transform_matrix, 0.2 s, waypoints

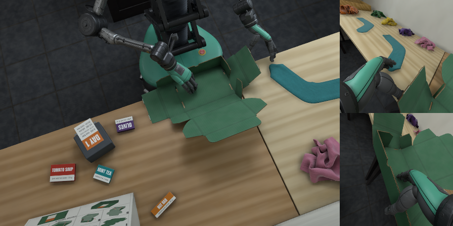R 475 -133 821, -5 -6 -100, 73 68 -8, 96, tips 16 -8 123, 21 104 125, 4 107 125, -13 107 122, -28 104 102. L 512 201 869, 64 -40 -65, -48 -88 7, 96, tips 16 11 123, 21 -106 124, 4 -106 125, -12 -107 122, -28 -104 102. Base. Camera 1093 -338 2180, -34 7 -94, 34 94 -5
right matrix: -0.683 0.729 -0.050 0.475 0.730 0.681 -0.060 -0.133 -0.010 -0.077 -0.997 0.821; gripper: 0.096; thumb: 0.016 -0.008 0.123; index: 0.021 0.104 0.125; middle: 0.004 0.107 0.125; ring: -0.013 0.107 0.122; little: -0.028 0.104 0.102
left matrix: 0.601 -0.476 0.642 0.512 -0.266 -0.877 -0.401 0.201 0.754 0.071 -0.654 0.869; gripper: 0.096; thumb: 0.016 0.011 0.123; index: 0.021 -0.106 0.124; middle: 0.004 -0.106 0.125; ring: -0.012 -0.107 0.122; little: -0.028 -0.104 0.102
base: 0.000 0.000 0.000

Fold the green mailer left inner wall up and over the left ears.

right matrix: -0.691 0.716 -0.100 0.471 0.723 0.685 -0.089 -0.136 0.005 -0.134 -0.991 0.809; gripper: 0.083; thumb: 0.014 -0.008 0.123; index: 0.021 0.106 0.125; middle: 0.006 0.092 0.129
left matrix: 0.539 -0.616 0.575 0.535 -0.314 -0.780 -0.541 0.186 0.782 0.111 -0.613 0.873; thumb: 0.019 0.012 0.123; index: 0.021 -0.105 0.125; ring: -0.012 -0.106 0.122; little: -0.028 -0.104 0.103
base: 0.001 0.000 0.000
